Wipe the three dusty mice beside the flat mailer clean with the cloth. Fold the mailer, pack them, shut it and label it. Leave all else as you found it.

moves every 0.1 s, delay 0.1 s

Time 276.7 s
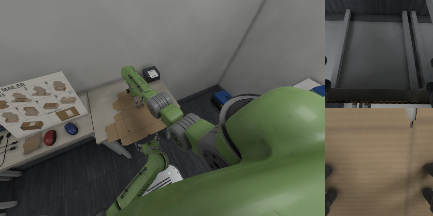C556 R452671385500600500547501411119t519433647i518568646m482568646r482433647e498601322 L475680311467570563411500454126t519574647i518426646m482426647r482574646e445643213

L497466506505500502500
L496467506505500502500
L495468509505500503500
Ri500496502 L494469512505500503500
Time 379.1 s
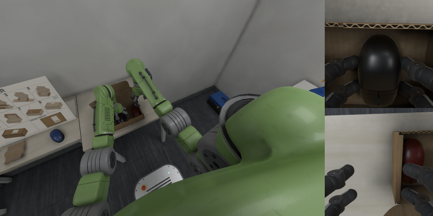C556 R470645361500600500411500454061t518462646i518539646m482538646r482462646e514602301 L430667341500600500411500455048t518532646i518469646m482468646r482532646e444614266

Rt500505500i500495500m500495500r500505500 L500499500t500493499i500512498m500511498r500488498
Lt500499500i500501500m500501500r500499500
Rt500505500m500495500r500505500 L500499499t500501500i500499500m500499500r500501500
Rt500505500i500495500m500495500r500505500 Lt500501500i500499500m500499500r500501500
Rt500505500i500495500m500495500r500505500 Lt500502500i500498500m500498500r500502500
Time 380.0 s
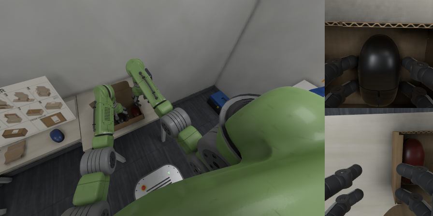C556 R470645361500600500411500454039t518473646i518529646m482528646r482472647e514602301 L430667342500600500411500455059t518538647i518464646m482463646r482537647e444614266

Rt500504500i500496500m500495500r500505500
Rt500504500i500496500m500495500r500505500
Rt500504500i500496500m500495500r500505500
Rt500504500i500496500m500495500r500505500
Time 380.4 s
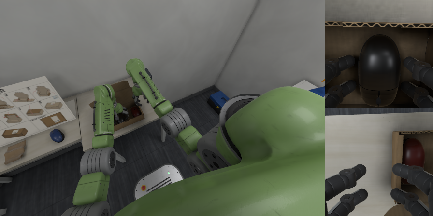C556 R470645361500600500411500454030t518478646i518524646m482522646r482478647e514602301 L430667342500600500411500455061t518539647i518462646m482461646r482539647e444614266

Rt500504500i500496500m500495500r500505500
Rt500504500i500496500m500495500r500505500
Rt500504500i500496500m500495500r500505500
Rt500504500i500496500m500495500r500505500
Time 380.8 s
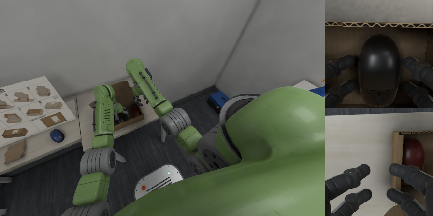C556 R470645361500600500411500454020t518483646i518519646m482516646r482484647e514602301 L430667341500600500411500455061t518539647i518462646m482461646r482539647e444614266

Rt500504500i500496500m500495500r500505500
Rt500504500i500496500m500495500r500505500
Rt500504500i500496500m500495500r500505500
Rt500504500i500496500m500495500r500505500
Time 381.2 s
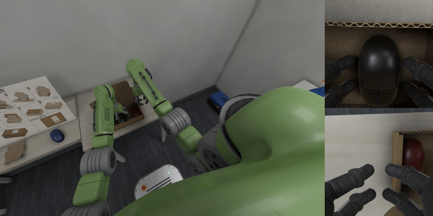C556 R470645361500600500411500454011t518488646i518515646m482511647r482489647e514602301 L430667341500600500411500455061t518539647i518462646m482461646r482539647e444614266

Rt500504500i500496500m500495500r500505500
Rt500504500i500496500m500496500r500504500
Rt500504501i500496501
Rt500503500i500496500
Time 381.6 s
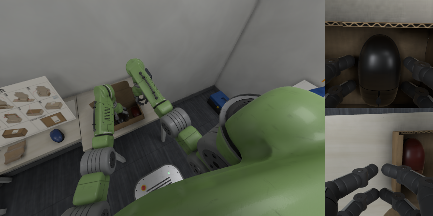C556 R470645361500600500411500454001t518493646i518510646m482507647r482493647e514602301 L430667341500600500411500455061t518539647i518462646m482461646r482539647e444614266

Rt500502500i500495500m500497499r500503499
Rt500504498i500494497m500492497r500508497 L500491499
Rt500515492i500479489m500477488r500523488 L501478500
Rt500510495i500487493m500484492r500516492 L502467500
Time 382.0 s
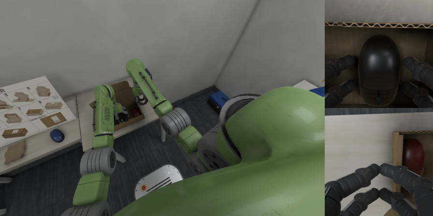C556 R470645361500600500411500454000t518495647i518507647m482506647r482494647e514602301 L430665342500600500411500455061t518539647i518462646m482461646r482539647e444613266

Rt500503499i500496498m500494497r500507497 L502463500
Rt500502499i500497498r500506497 L495466496
Rm500495497r500506497 L481472489
R489501494i500496498r500506497 L468480481
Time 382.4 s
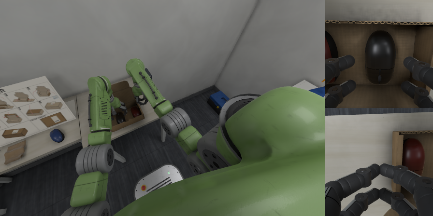C556 R470645361500600500411500454000t518495646i518508646m482506647r482494647e514602301 L429651341500600500411500455061t518539647i518462646m482461646r482539647e442606266

R469503486r500505497 L458486476500499500500
R454505480e477502500 L455491472500497500500
R449506477 L455493469501495500500
R453509478m500495498 L460494465502489501500e490499478
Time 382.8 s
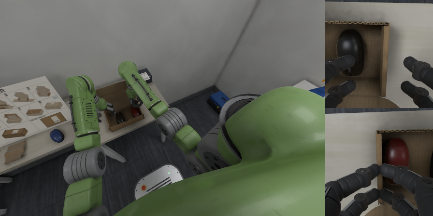C556 R457646356501600500411500454000t518495646i518508646m482506647r482494647e506602300 L412645331500600501412500453061t518539647i518462646m482461646r482539647e436604260

R460512481 L466495460503481501500e495503470
R473518487 L471497456504475502500
R487524493t500502499r500505498 L474498454504472502500
R497526498 L481497464503478501500
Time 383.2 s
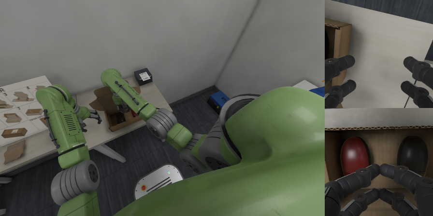C556 R443652349501600500411501454000t518495646i518508646m482506646r482494646e500603300 L398643315498600506428503431061t518539647i518462646m482461646r482539647e436607246

R502527500 L491499481501488501500
R502525501m500496498
R501522501r500504498
R498517499
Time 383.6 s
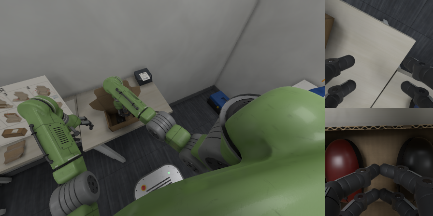C556 R442663349500600500411500454000t518495646i518508646m482506646r482494647e500608300 L394643308495600508440503420061t518539647i518462646m482461646r482539647e436608243

R494512495
R489507492i500497499
R485502491
R484500490
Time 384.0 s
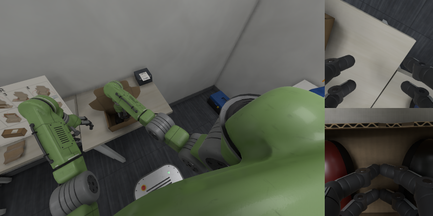C556 R438668348500600500411500454000t518495646i518508646m482506646r482494646e498609299 L394643308495600507440503420061t518539647i518462646m482461646r482539647e437608243

R483499491
R487499492
hold
R502493499
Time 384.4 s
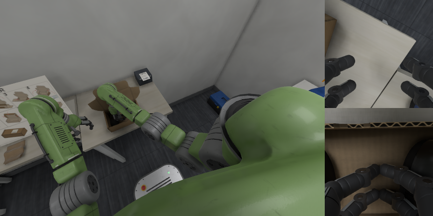C556 R432668344500600500411500454000t518495646i518508646m482506646r482494646e495608299 L394643308495600507440503420061t518539647i518462646m482461646r482539647e437608243

R508481503m500497498r500504498
R511467505
R512459505
R517459506
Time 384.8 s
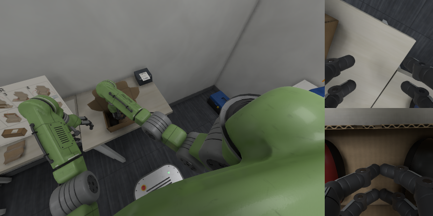C556 R435659346500600500411500454000t518495646i518508646m482507646r482494646e497604299 L394643308496600507440503420061t518539647i518462646m482461646r482539647e437608243

R527465508500500500500
R539475511501500501500
R549487512
R555495513502500500500e531510494
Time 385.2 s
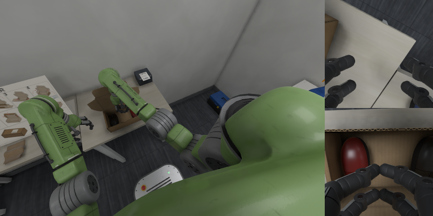C556 R447646349498600501411499454000t518495646i518508646m482507646r482494646e506601298 L394643308496600507440503420061t518539647i518462646m482461646r482539647e437608243

R556497513502500500500i500496498e530512494
R556497513502500500500r500503498e529511493
R556497514502500500500
R556498513
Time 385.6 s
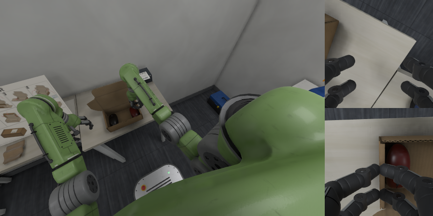C556 R469644355497600504411499454000t518495646i518508646m482507646r482494646e518605294 L394642308496600507440503420061t518539647i518462646m482461646r482539647e436608243

R556498513502500500500
R556497513
R556497513502499501500
R543498510
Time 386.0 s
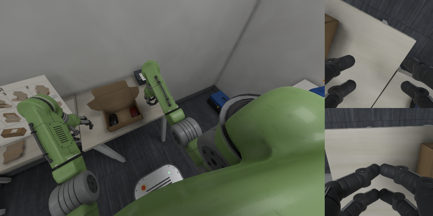C556 R492643361496600507411499454000t518495646i518508646m482507646r482494646e527607292 L394642308496600507440503420061t518539647i518462646m482461646r482539647e436608244

R522499505501500500500
hold
R500499499i500497499
hold
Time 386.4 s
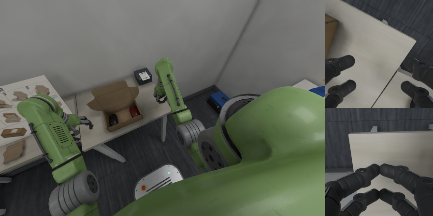C556 R500642363495600508411499454000t518495646i518508646m482507646r482494646e529608291 L394642308495600507440503420061t518539647i518462646m482461646r482539647e436608244

B500503500
B501513500
B502527500
B503540500
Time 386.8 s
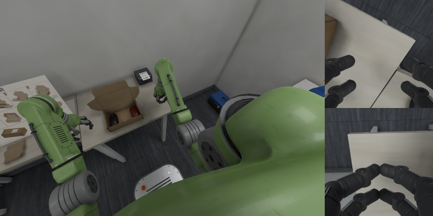C556 R499643363495600507411499454000t518495646i518508646m482507646r482494646e525607290 L393642308495600507440503420061t518539647i518462646m482461646r482539647e432608242

B504551501
L496501497501500499500 B504558501
B504562501
B504561500
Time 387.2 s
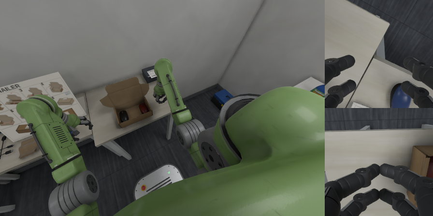C556 R500642363496600508411500454000t518495646i518508646m482507646r482494646e526607290 L393642308496600508440504420061t518539647i518462646m482461646r482539647e433608242

B504556500
B504547500
B503536501
B502523501
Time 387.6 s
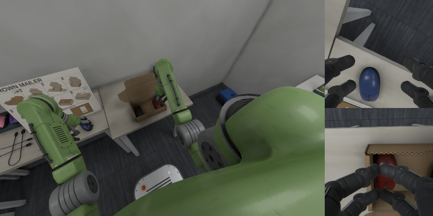C556 R501642363496600508411500454000t518495646i518508646m482507646r482494646e529608291 L394642308496600508440504420061t518539647i518462646m482461646r482539647e436608244

hold
hold
hold
hold
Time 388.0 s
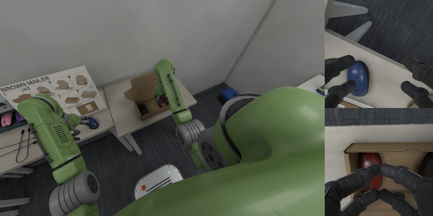C556 R501642363496600508411500454000t518495646i518508646m482507646r482494646e530608291 L394642308496600508440504420061t518539647i518462646m482461646r482539647e437608244

hold
hold
hold
hold
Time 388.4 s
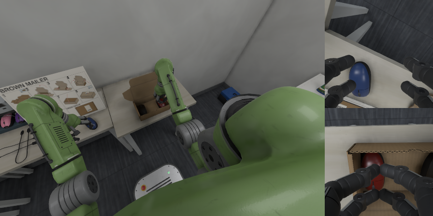C556 R500642363496600508411500454000t518495646i518508646m482507646r482494646e529607291 L394642308496600508440504420061t518539647i518462646m482461646r482539647e436608243

hold
L500501502
L493509518498501499500t500506500i500494500m500494500r500506500
L485518535497501498500i500493500
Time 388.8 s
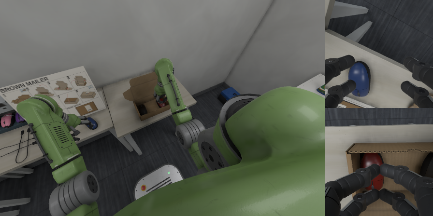C556 R500642363495600508411500454000t518495646i518508646m482507646r482494646e529607291 L393643309496600508440504420061t518539647i518461646m482461646r482539647e434608246

L480523545496501498500t500505500
Ri500496499 L481524545496501498500e477492541
L485523537498501499500
L489522527499501500500
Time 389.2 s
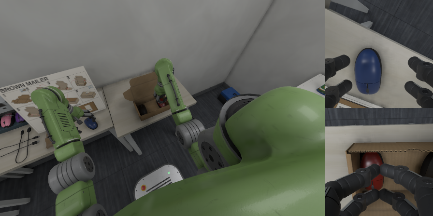C556 R500643363496600508411500454000t518495646i518508646m482507646r482494646e530608291 L386653326500600500438500421074t518545647i518455646m482456646r482544647e426606263

L494522514
L497521506
L500523500501500500500
L500520499
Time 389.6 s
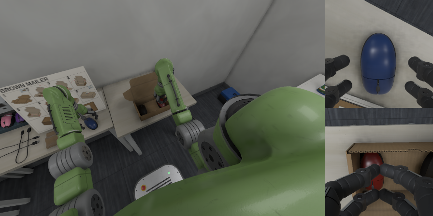C556 R500643363496600508411500454000t518495646i518508646m482507646r482494646e529608291 L383662332500600500438500422074t518545647i518455646m482456646r482544646e423608267

L500513499
hold
hold
hold
